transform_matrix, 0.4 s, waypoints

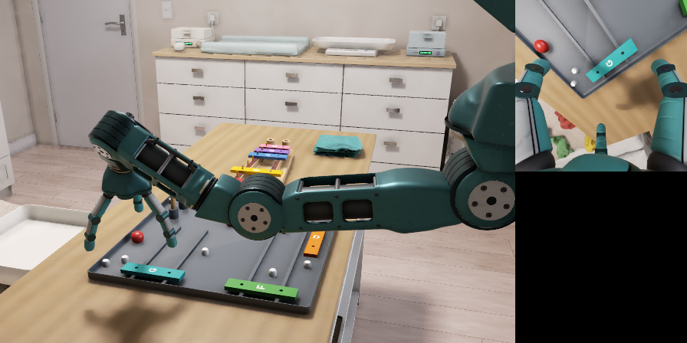R 678 125 895, 6 -8 -99, -58 81 -10, 148, tips 0 -88 150, 76 44 151, -76 44 151. Base. Camera 1 789 1366, 48 -80 -35, -86 -51 0
matrix: -0.812 -0.580 0.061 0.678 -0.584 0.808 -0.083 0.125 -0.001 -0.103 -0.995 0.895; gripper: 0.148; thumb: 0.000 -0.088 0.150; index: 0.076 0.044 0.151; middle: -0.076 0.044 0.151
base: 0.000 0.000 0.000

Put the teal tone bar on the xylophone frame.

matrix: -0.965 -0.258 0.048 0.666 -0.262 0.950 -0.170 0.065 -0.001 -0.177 -0.984 0.841; index: 0.076 0.043 0.151; middle: -0.076 0.043 0.151
